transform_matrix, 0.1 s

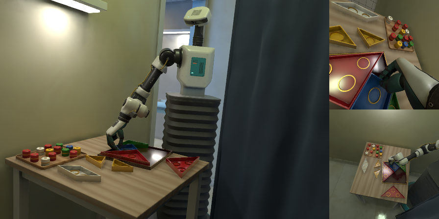R 319 -422 829, -5 21 -98, 32 -92 -22, 0, tips 14 38 124, 23 52 125, 5 52 125, -10 43 56, -22 42 51. Base. Camera 1516 -314 1206, -99 9 -14, 8 99 9
matrix: 0.945 0.323 -0.053 0.319 0.327 -0.921 0.213 -0.422 0.020 -0.218 -0.976 0.829; gripper: 0.000; thumb: 0.014 0.038 0.124; index: 0.023 0.052 0.125; middle: 0.005 0.052 0.125; ring: -0.010 0.043 0.056; little: -0.022 0.042 0.051
base: 0.000 0.000 0.000

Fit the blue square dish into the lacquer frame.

matrix: 0.945 0.323 -0.053 0.319 0.326 -0.921 0.214 -0.421 0.020 -0.219 -0.975 0.830; thumb: 0.014 0.050 0.119; index: 0.022 0.046 0.123; middle: 0.005 0.047 0.122; ring: -0.010 0.042 0.056; little: -0.021 0.041 0.052
